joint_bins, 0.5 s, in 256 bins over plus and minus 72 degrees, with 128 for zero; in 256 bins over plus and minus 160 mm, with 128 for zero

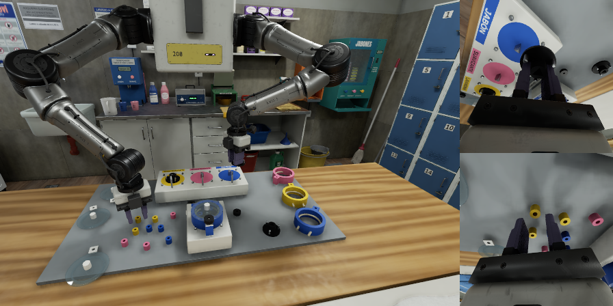R joints 65 35 -117 88 65 -51 48, 443 -212 51, 0 0 -100, -34 94 0, 31. L joints 73 31 -124 122 52 -65 42, 309 124 150, 0 0 -100, 88 47 0, 21. Torso joints 574. Base. Camera 1000 -37 504, -89 18 -42, 19 98 2

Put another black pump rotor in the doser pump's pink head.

128 128 128 128 128 128 128 84 127 97 129 119 134 123 112 0 128 128 128 128
